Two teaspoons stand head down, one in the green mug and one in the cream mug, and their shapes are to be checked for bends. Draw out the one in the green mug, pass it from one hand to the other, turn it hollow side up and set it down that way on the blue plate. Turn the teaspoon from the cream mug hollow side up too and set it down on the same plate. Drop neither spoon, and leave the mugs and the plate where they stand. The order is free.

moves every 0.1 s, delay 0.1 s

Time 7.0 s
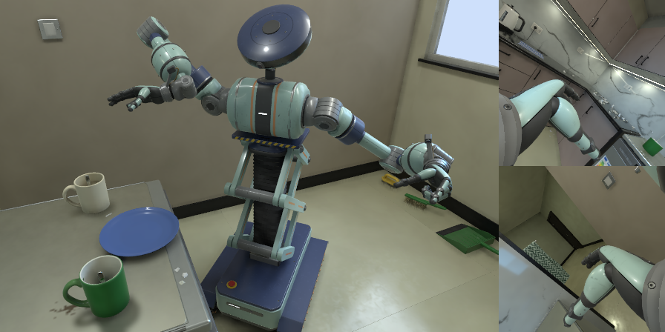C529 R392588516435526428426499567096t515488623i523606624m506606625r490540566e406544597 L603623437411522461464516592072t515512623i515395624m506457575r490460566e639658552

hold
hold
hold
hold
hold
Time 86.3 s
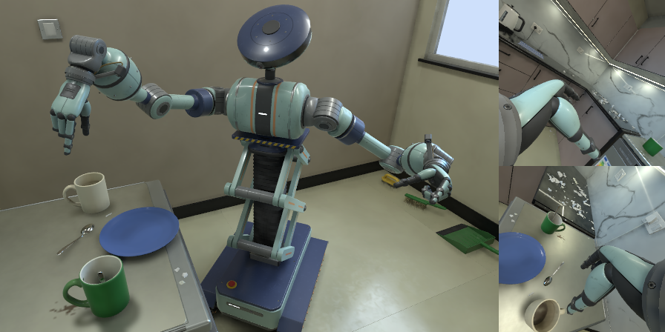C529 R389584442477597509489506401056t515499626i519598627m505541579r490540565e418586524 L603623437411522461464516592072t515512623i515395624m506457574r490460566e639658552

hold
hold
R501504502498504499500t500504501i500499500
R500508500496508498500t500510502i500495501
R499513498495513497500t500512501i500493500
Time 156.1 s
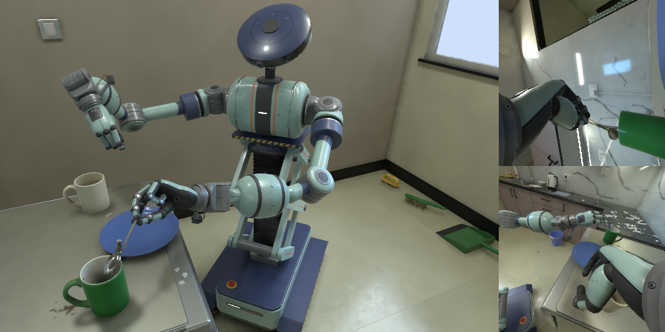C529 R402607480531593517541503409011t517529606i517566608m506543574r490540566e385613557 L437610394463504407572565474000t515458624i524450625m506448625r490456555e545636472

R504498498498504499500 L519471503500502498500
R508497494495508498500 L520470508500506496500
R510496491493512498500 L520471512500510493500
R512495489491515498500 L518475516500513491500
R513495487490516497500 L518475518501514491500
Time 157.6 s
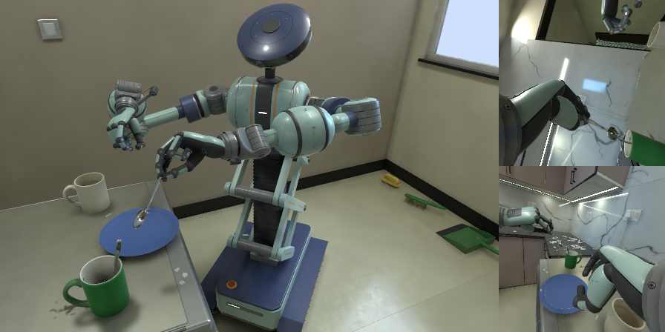C529 R418601459534582454471463412011t517529606i517566608m506543574r490540566e384625563 L449589406443544431574565481000t515458624i524450625m506448625r490456555e570578470

R515496486490516497500 L495500503519495502500e474481510
R515495486490517497500 L495500504519495501500e474485509
R515495486490517497500 L496499504519494501500e474489508
R516494486489516497500 L495500504518495502500e474494507
R516495486489516498500 L495500503518495502500
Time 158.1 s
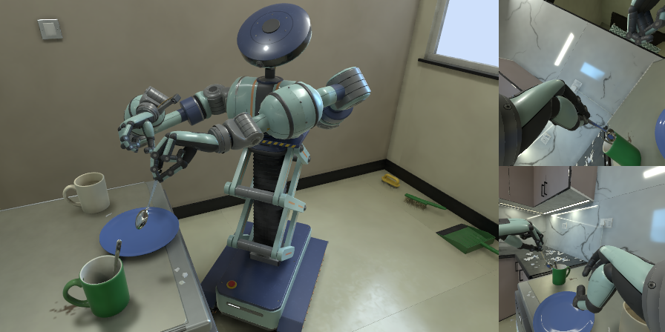C529 R425599450522571432445451432011t517529606i517566608m506543574r490540566e389629553 L447591407448565444573568511000t515458624i524450625m506448625r490456555e561563478

R516495486490517498500 L495501503519494501500
R516495486490517497500 L495500504519494502500
R516495486490516497500 L496501504519495502500
R516495486490516497500e529504472 L496501503519495502500e481515493
R516495486490517498500e530501473 L495501503518495502500e482518491
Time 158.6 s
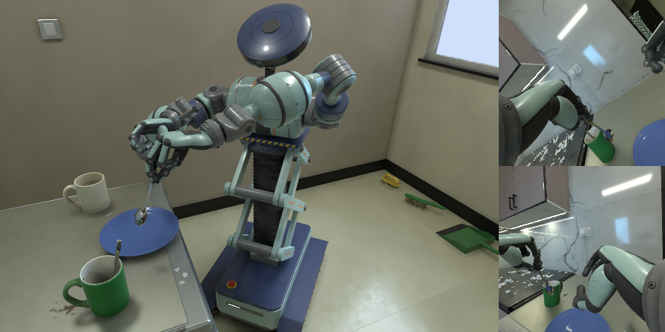C529 R432596442503556417426446460011t517529606i517566608m506543574r490540566e402634538 L444592408450579464568561540000t515458624i524450625m506448625r490456555e552557484

R516495485490517498500 L495502503518494502500e483520490
R516495484490517497500 L496502503518495502500
R514496482490516497500 L497501503517495502500
R509501474491513498500 L497501504514496501500
R503507467493510499500 L498500504510497501500e486523490
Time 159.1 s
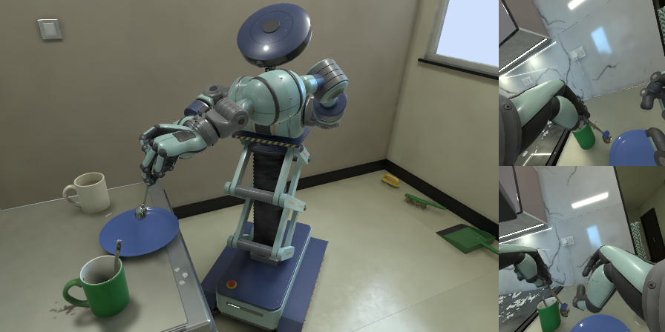C529 R439594432480542411416446494011t517529606i517566608m506543574r490540566e419633524 L441594409450585487562546564000t515458624i524450625m506448625r490456555e547560482

R497510469496506500500 L499500504e489520490
R495509477
R496503489 L501498503500500500500
R498500498
hold
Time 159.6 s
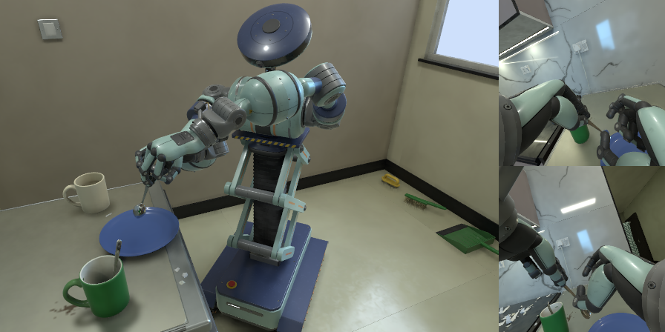C529 R438598418472536411415447505011t517529606i517566608m506543574r490540566e428632519 L441594409449586494560540570000t515458624i524450625m506448625r490456555e546562482

hold
hold
hold
hold
L501499503
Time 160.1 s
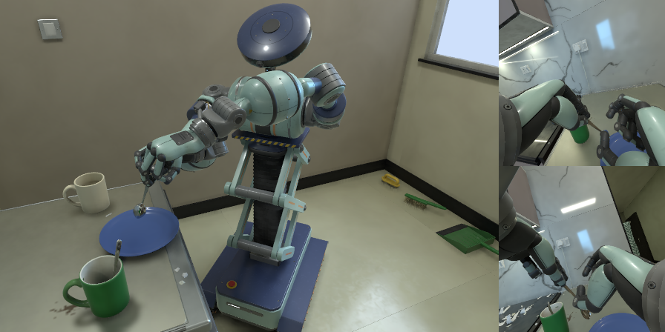C529 R438598418472536411415447505011t517529606i517566608m506543574r490540566e428632519 L441594409449586494560540570000t515458624i524450625m506448625r490456555e546562482

hold
hold
hold
R500500498498499499500 L501499503
R500501495497498497500
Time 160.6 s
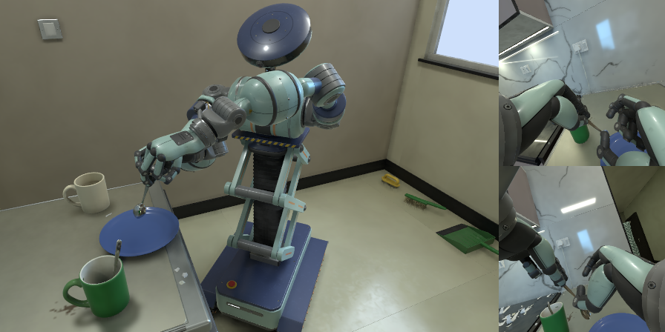C529 R438598418472536411415447505011t517529606i517566608m506543574r490540566e428632519 L441594409449586494560540570000t515458624i524450625m506448625r490456555e546562482

R500502493496497496500
R500502493496496497500
R500503493496496497500
R499503493496497497500
R500502493496497497500
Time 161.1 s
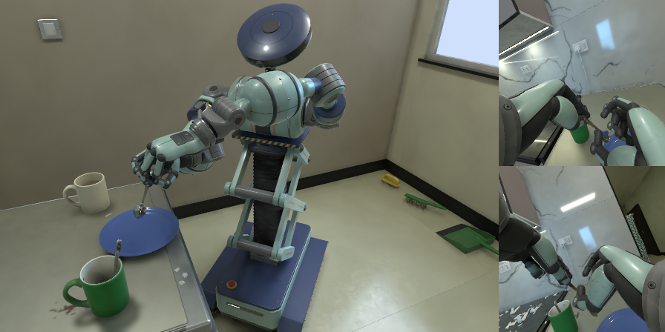C529 R438599413480531407412453504011t517529606i517566608m506543574r490540566e429634519 L441594409449586494560540570000t515458624i524450625m506448625r490456555e546562481

R500501493496497497500
R500502494496497497500e502499499 L501499503
R499502494496497497500
R499501494496497497500
R500502494496497497500
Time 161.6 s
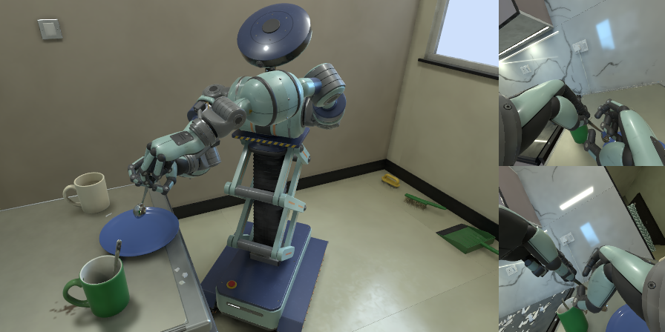C529 R438600409485526405409458502011t517529606i517566608m506543574r490540566e429635520 L441594409449586494560540570000t515458624i524450625m506448625r490456555e546562481

R501501497
R500500500499499499500
hold
hold
R501498502
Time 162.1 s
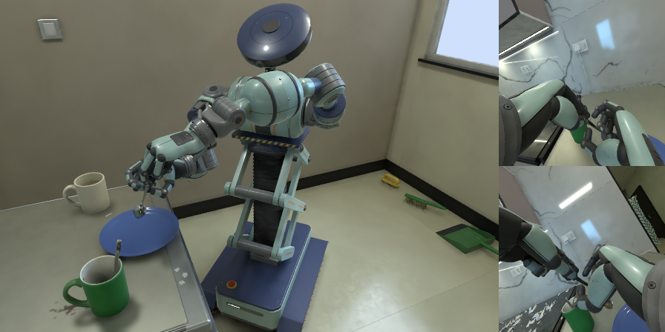C529 R437601407489523403408461501011t517529606i517566608m506543574r490540566e429635520 L441594409449586494560540570000t515458624i524450625m506448625r490456555e546562481

R501498503
hold
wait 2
Rt500501500i500498500
Rt501505500i501495500
Ri501495500
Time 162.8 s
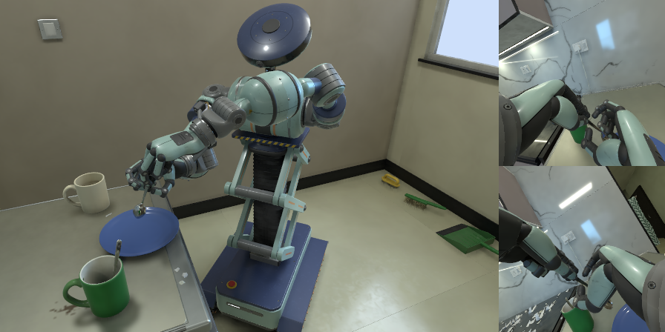C529 R438601407489523403408461501009t517529606i517565608m506543574r490540566e429635520 L441594409449586494560540570000t515458624i524450625m506448625r490456555e546562481

Ri501495500
Rt500502500i501495500
Ri500495500
Rt499502500i500495500
Rt499503500i500495500
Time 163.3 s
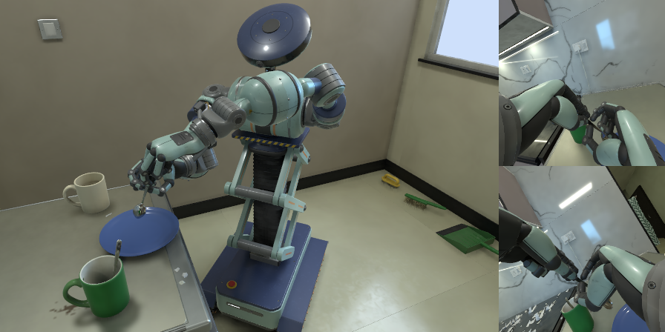C529 R438601407489523403408461501000t518535607i519556608m506543574r490540566e429635520 L441594409449586494560540570000t515458624i524450625m506448625r490456555e546562481

Rt500503500i501495499
Rt500499499i500499499
Rt501501498i501497498r500500499
Rt501503497i501496497m500500497r500500497
hold
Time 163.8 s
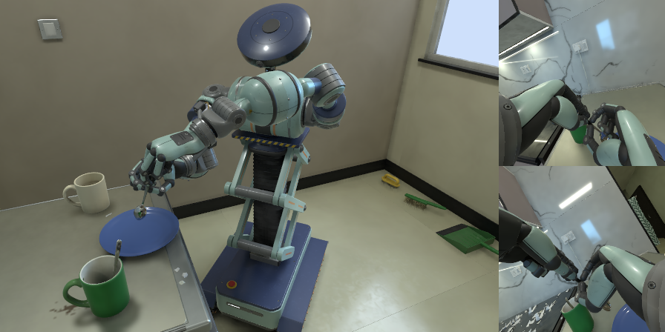C529 R438601407489523403408461501000t518535606i519553608m506543573r490540565e429635520 L441594409449586494560540570000t515458624i524450625m506448625r490456555e546562481

R501499503i500496498m500500497r500500497
R501498505t500504499m500500497r500500497
Rm500500497
Rm500500497r500501497
hold
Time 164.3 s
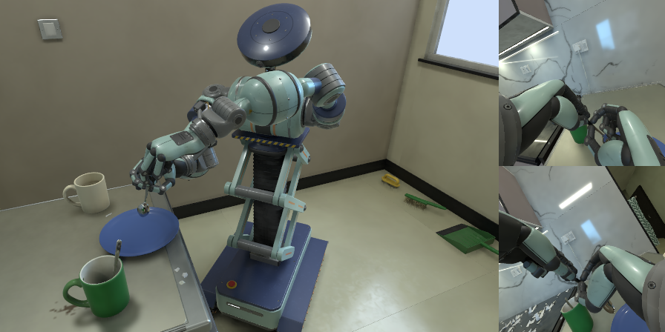C529 R438600408489523403408461501000t518535606i519553608m506544568r490540561e428636520 L441594409449586494560540570000t515458624i524450625m506448625r490456555e546562481

Rm500500497r500501498
Lt501493498i499504499m500503499
Lt500498500i500501500m500501500
Lt500501500i500500499m500500499
Li500500499m500499500
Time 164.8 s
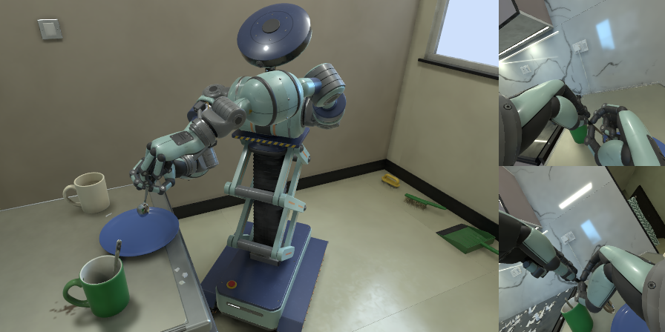C529 R438601408489523403408461501000t518536606i519553608m507544565r490542558e428636520 L441594409449586494560540570000t515458624i524450626m506447626r490456555e546562481

Lt500501499i500498500
Rm500501499r500501499 Li501493502m500499500
Lt501502499i501493501m500497499
Lt501506500i501488500m500493499r500501503
Lt500510501i500487498m500488500r500501505
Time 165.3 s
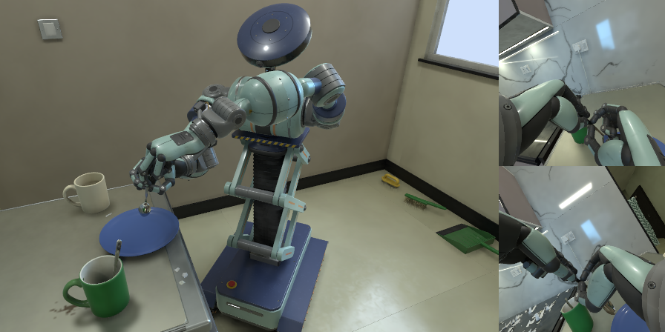C529 R438600408489523403408461501000t518536606i519553608m507544564r490542557e428636520 L441594409449586494560540570000t515461623i523449626m506444625r490456555e546562481

Lt500512501i499485496m500487500r500501505
Lt500508500i500489499m500493500r500501505
Lt500504500i500495501m500498500r500501505
L501498503r500502504
L504490502i500501501r500501503
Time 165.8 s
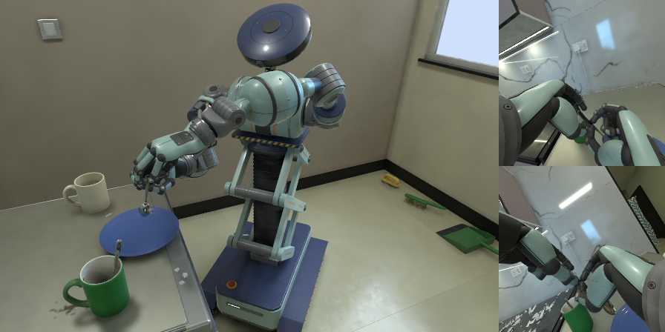C529 R438600408489523403408461501000t518536606i519553608m507545564r490543557e428636520 L441594409449586494560540570027t515474624i523432624m506432625r490459564e546562481

L508482501e495515492
L514477498499498501500r500500501e501513492
L520481494499496502500e505510492
L527491490499491505500e514505493
R501499502500500501500 L532503486499487508500e520502495
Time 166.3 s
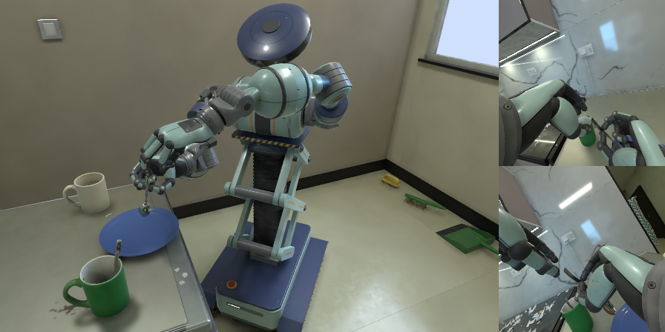C529 R438600408489523403408461501000t518536606i519553608m507545564r490543557e428636520 L447586406448585491556542572027t515474624i523433625m506432625r490460566e550561481

R500501502503498502500 L535510485498486509500e516497500
R499502503506496503500 L533510487498487509500e506492505
R497501503506496503500 L524507492498490506500e498496503
R498500503504497503500 L513504498499494503500e496506496
R500500502504497502500 L508505501500497502500e500513490
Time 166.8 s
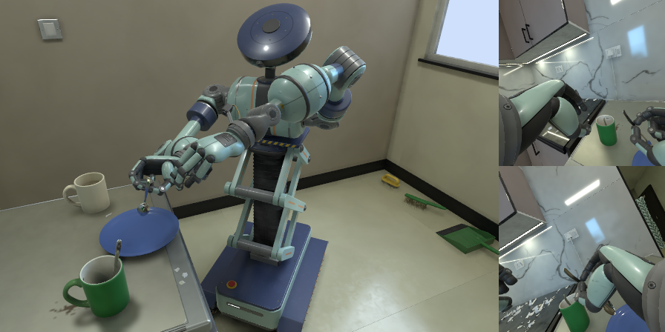C529 R437601409492529405410457494000t518536606i519553608m507545564r490543557e426635521 L462589397440577477533550580027t515474624i523433625m506432625r490460566e559552486

R500501502504498502500 L509507502501497501500e502514488
R500499502503498502500 L510506502501496501500e506516486
R500500503503498502500 L509504501499496502500e507518484
R500500503503498502500 L508505500499496503500e508520483
R500500501503498501500 L509507500499497503500e506520485
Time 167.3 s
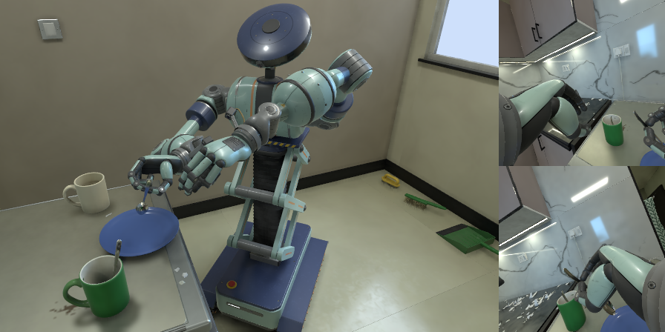C529 R437602409495535406412454488000t518536606i519553608m507545564r490543557e423635522 L466591395440575473527551582027t515474624i523433625m506432625r490460566e563554484

R500501501503497502500 L509506499499497502500e505521486
R498502503507495504500 L516506494499493504500e513531480
R497503504511492506500 L525507489498489507500e520538478
R497504504513491507500 L527508488498490507500e516535482
R497506503514490508500 L520505491499493505500e505524489
